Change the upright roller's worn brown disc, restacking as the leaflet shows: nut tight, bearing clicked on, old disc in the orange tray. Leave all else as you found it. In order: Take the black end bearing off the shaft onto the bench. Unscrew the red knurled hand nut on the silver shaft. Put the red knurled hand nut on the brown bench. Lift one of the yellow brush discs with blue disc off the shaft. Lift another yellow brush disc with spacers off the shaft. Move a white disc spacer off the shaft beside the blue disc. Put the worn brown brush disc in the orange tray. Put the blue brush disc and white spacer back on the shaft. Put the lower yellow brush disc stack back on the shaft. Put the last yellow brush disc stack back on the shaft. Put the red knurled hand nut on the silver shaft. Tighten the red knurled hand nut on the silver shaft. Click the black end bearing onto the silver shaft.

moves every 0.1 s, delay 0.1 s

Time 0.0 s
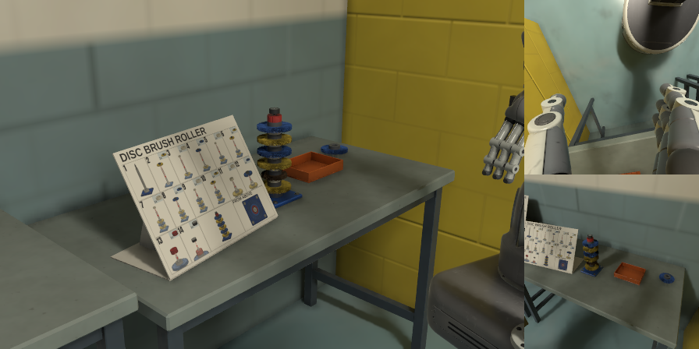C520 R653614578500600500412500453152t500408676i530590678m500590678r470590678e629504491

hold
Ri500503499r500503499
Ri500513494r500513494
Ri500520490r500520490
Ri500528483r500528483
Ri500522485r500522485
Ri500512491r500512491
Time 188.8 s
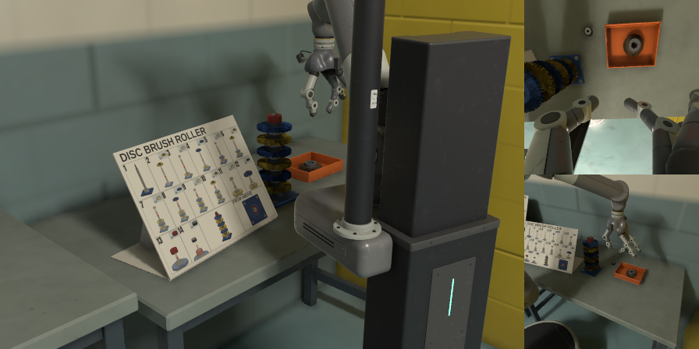C520 R541608686500600499564501576043t500466675i530625657m500532678r470625657e541510592

R464531511501458500500
R461531509501458501500
R460531509501458501500
R459532508501458501500
R459532508501460500500
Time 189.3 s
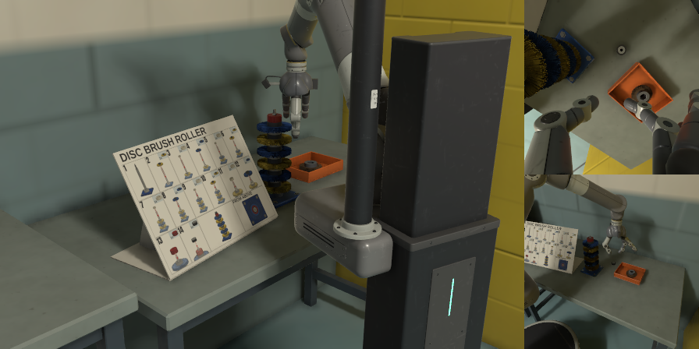C520 R520625691500600499489501599043t500466675i530625657m500532678r470625657e536518602

R460531508501462500500
R461531510501465501500
R467529510501470501500
R478522509501479501500
R488513507501487501500
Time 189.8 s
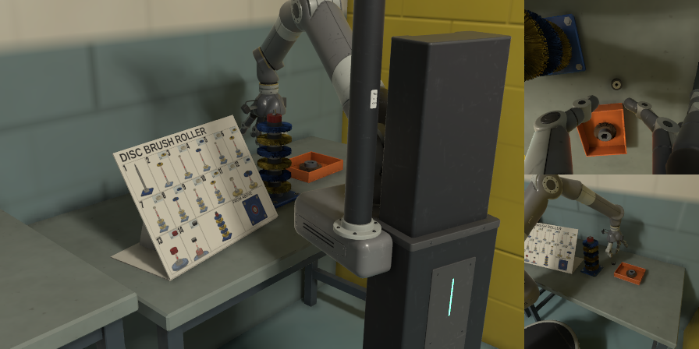C520 R502641697501600499435501576043t500466675i530625657m500532678r470625657e531529613

R495505504
hold
hold
hold
R500506500
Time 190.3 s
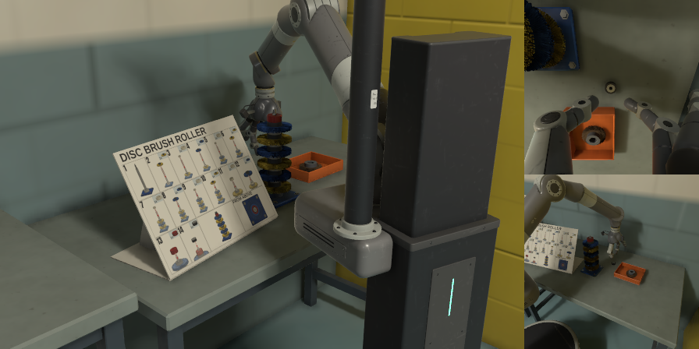C520 R501642698500600500432500573043t500466675i530625657m500532678r470625657e530530614

R500514500
R500524499
R500529500
R501528500
R501523500
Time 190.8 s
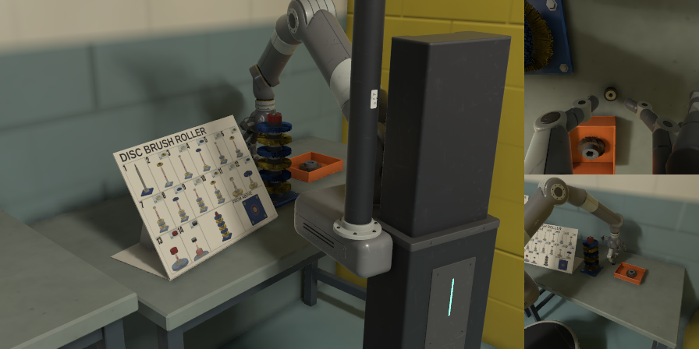C520 R501655698500600500432500573043t500466675i530625657m500532678r470625657e529535618

R500517499
R500511500
R500505500
hold
hold
Rt500504500m500496500
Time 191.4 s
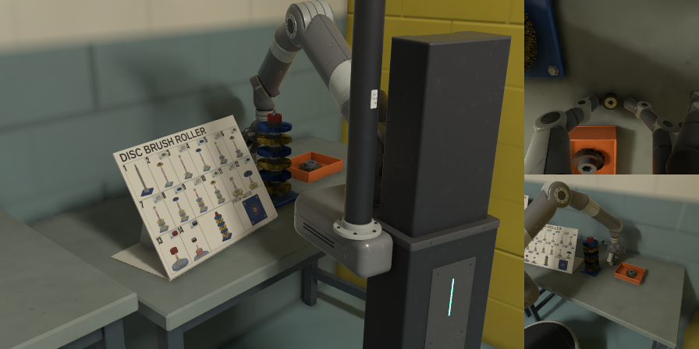C520 R501660698500600500432500573043t500466675i530625657m500532678r470625657e528537619

hold
Rm500496500
Rt500504500m500496500
Rt500504500m500496500
Rm500496500
Rt500504500m500496500
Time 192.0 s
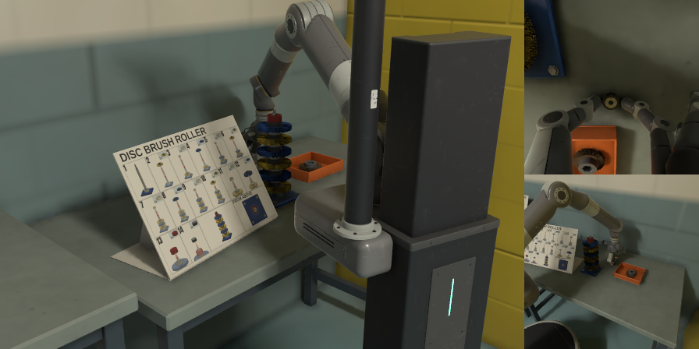C520 R501660698500600500432500573032t500470675i530625657m500526678r470625657e528537619

Rt500504500m500496500
Rm500496500
Rt500504500m500496500
Rt500499500m500501500
Rt500502500i500499501m500496499r500498502
Rt500505498i500494505m500492497r500494505
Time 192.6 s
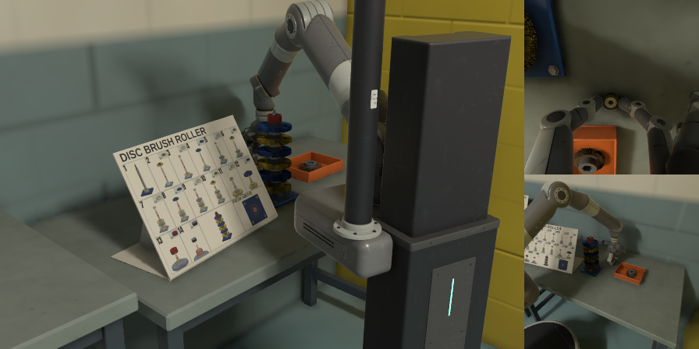C520 R501660698500600500432500573026t500473676i530624657m500522678r470624657e528537619

Rt500507498i500493506m500488496r500493506
R500498500i500492506m500490497r500492506
R500493500t500507498i500492506r500492506
R500483499t500508498i500492506r500492506
R500471499i500492505r500492505
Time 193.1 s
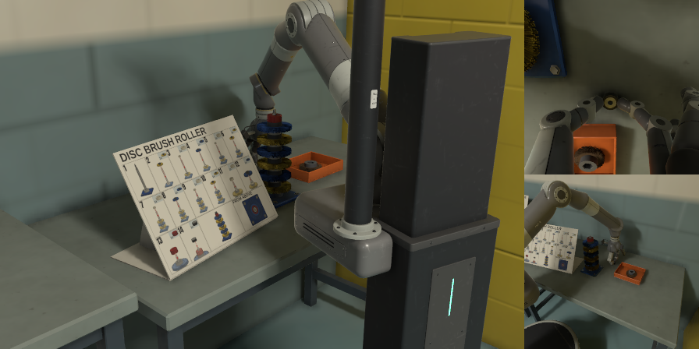C520 R501656698500600500432500573023t500474675i530613666m500520677r470613666e529535618

R500461497i500492505m500490497r500492505
R500455494t500507498i500492505r500492505
R500452491i500492505r500492505
R500451488i500492505r500492505
R501451486i500492504r500493504
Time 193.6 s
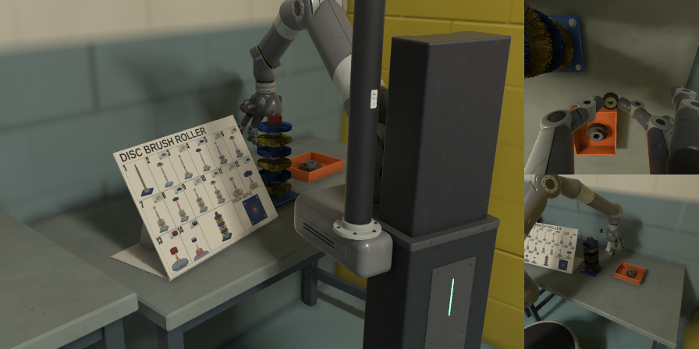C520 R501632694500600501432499573023t500474675i530601673m500520678r470601673e533524608

R501451484
R502453482
R503454480i500498501
R503455478
R503456475
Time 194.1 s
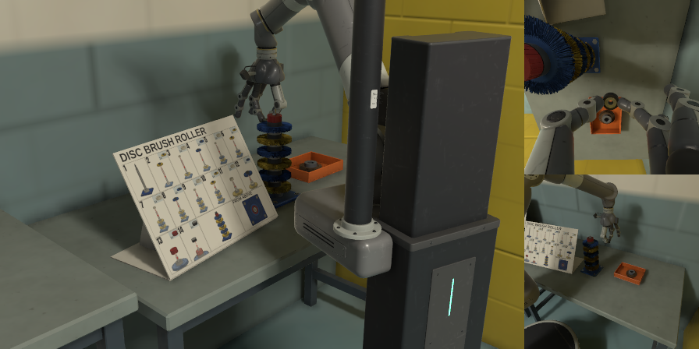C520 R503606683499600501432499573023t500474675i530595676m500520678r470597676e539512594

R504460470
R507465465
R508474460
R509485457
R508494462
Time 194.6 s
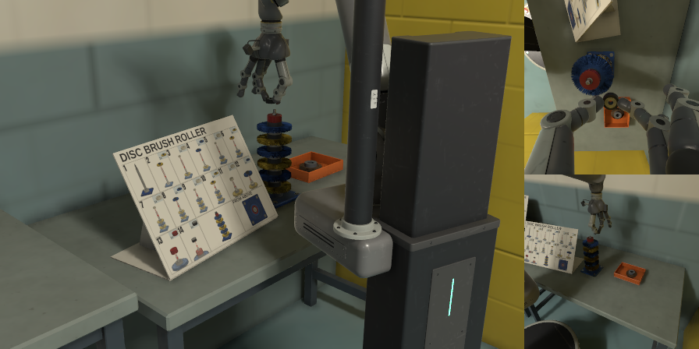C520 R506590664499600501432499573023t500474675i530595676m500520678r470597676e548502575

R506499473
R503501485
R501501494
hold
hold
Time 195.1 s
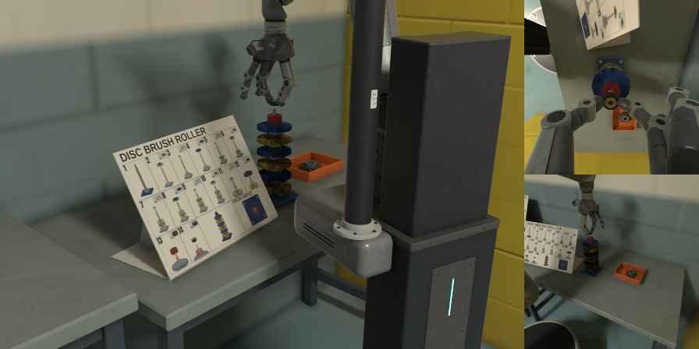C520 R508590656500600500432500573023t500474675i530595676m500520678r470597676e552500569

hold
R500504500499500500500
R499507500
R499508501
R500507500
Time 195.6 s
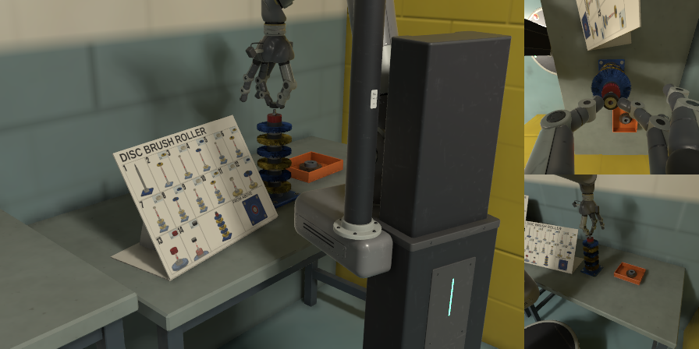C520 R508592656500600499432500573023t500474675i530595676m500520678r470597676e551501570

R501506500
R500505500
R500505500
R500504500
hold
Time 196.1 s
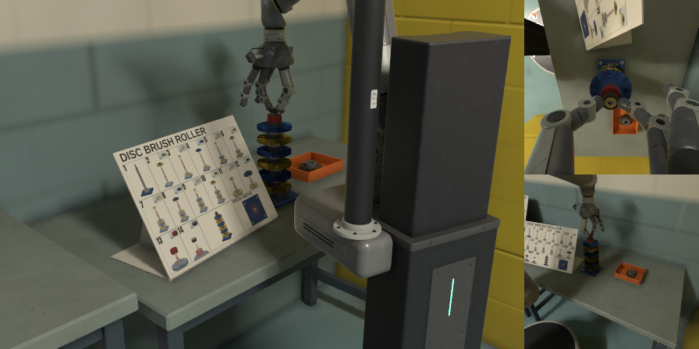C520 R508595656500600499432500573023t500474675i530595676m500520678r470597676e551501571

hold
R500501500t500510497i500502499m500485494r500501499
R500502500t500519493i500505497m500471487r500503498
R500504500t500529487i500504498m500458476
R500506500t500529487i500501499m500458476r500500499
R500508500t500529487i500498501m500458476r500497501
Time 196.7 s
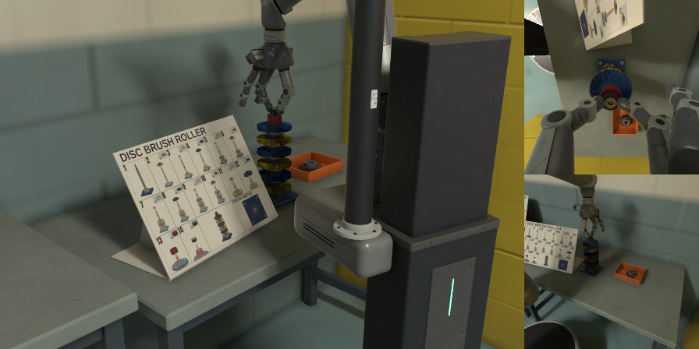C520 R508596656500600500432500573020t500476675i530599674m500519677r470599674e551501571

R500511500i500497501
R500513500r500498501
R500515500
hold
hold
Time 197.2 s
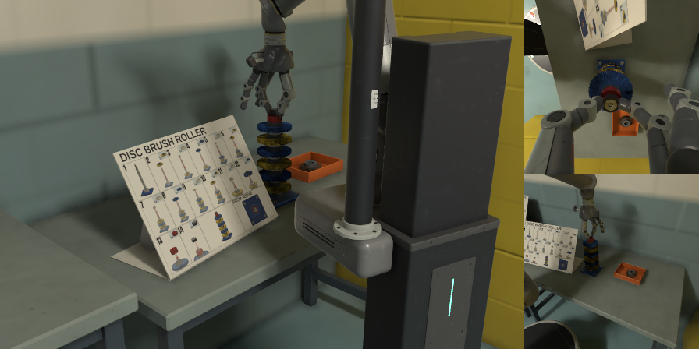C520 R508598656499600500432500573020t500475675i530595675m500519676r470596675e551501571

R500507500499500499500t500527489i500499501m500461480r500498501
R500504500t500522492i500498501m500468486
R500501500t500518494m500473489
R500499500t500516495m500477491
R500499500t500514495m500480492
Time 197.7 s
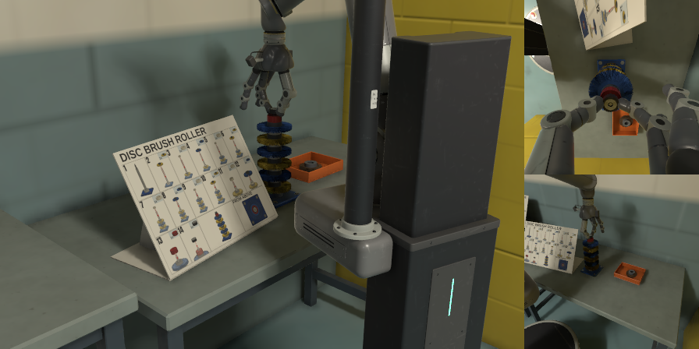C520 R508597656500600499432501573021t500474675i530594676m500519677r470594676e551501571

Rt500513496i500501500m500482493
Rt500512496m500483494
Rt500511496m500484494
Rt500508497m500488496
R500499500t500503499m500496499
Rt500499500m500501500
Rt500498500m500502500
R500499500t500497500m500503500
Rt500496500m500504500
R501498500t500488500i500514492m500514500r500514493
R501493500t500481500i500519489m500521500r500517491
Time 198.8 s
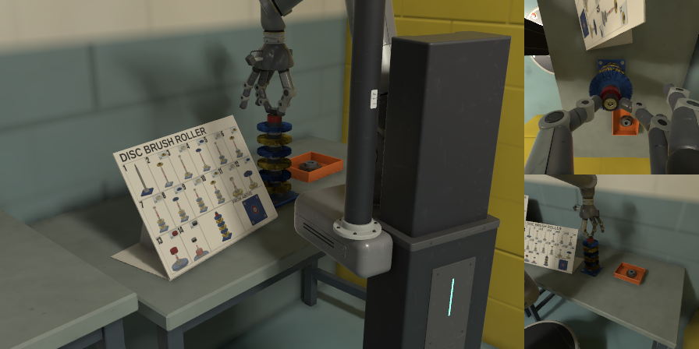C520 R508597656500600499432501573031t500470676i530595676m500524677r470595676e551501571

R501485499t500484500i500523486m500519500r500517490
R502474495i500517488r500516489
R506465489i500511492r500513490
R511464479i500505496r500510492
R515471472r500506495
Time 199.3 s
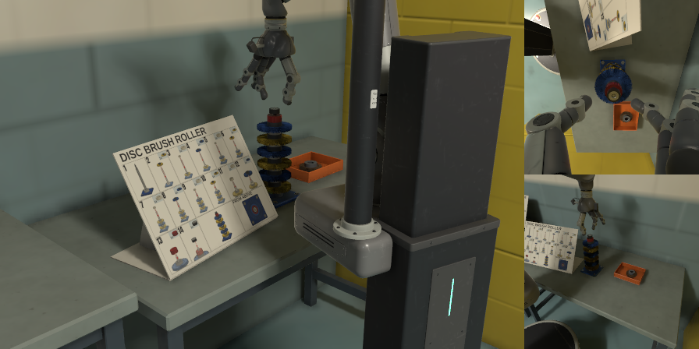C520 R510584652500600500432500573069t500453676i530620661m500545677r470620661e556499564

R514483475m500501501
R510493482i500502498
R504499491
R501500497
hold
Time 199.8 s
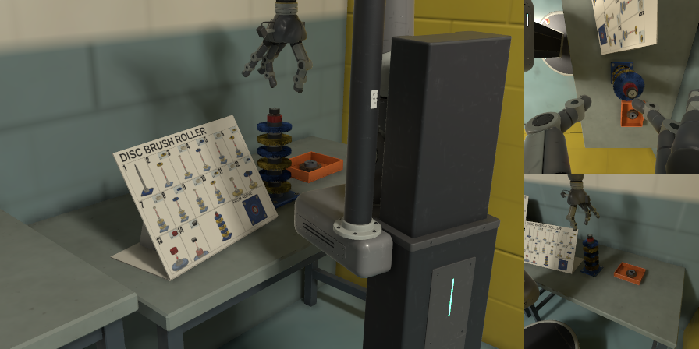C520 R515577642500600500432500573070t500452676i530624657m500546678r470625657e561498556

hold
hold
hold
hold
hold
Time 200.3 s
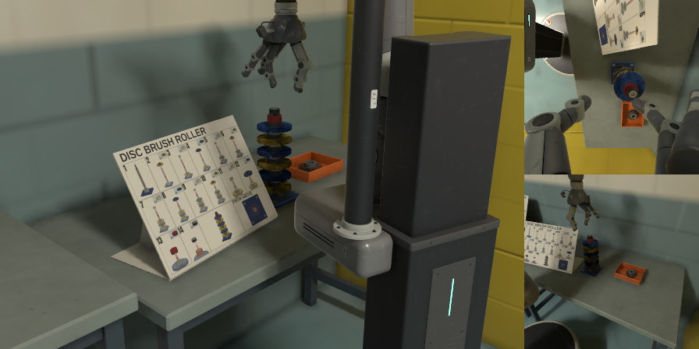C520 R515577642500600499432501573070t500452676i530625657m500546678r470625657e561498557

hold
hold
hold
hold
hold
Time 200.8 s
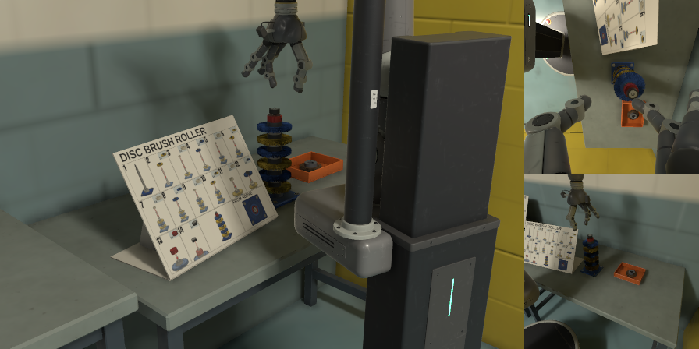C520 R515577642500600499432501573070t500452676i530625657m500546678r470625657e561498557

done
